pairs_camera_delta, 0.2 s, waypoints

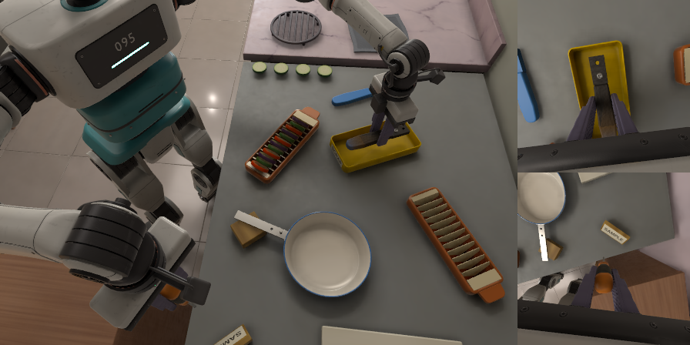R -134 194 540, 4 50 87, -53 74 -40, 28. L 320 -99 894, 8 50 87, 29 82 -50, 31. Base. Camera 798, -4 -50 -86

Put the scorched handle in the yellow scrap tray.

R: position x=+0 y=+0 z=+0 grip=-28 | L: position x=-2 y=+7 z=+17 rotation rx=-0.1 ry=+0.0 rz=+0.0 grip=-31 | base forward=+0 left=+0 turn_left=+0.0
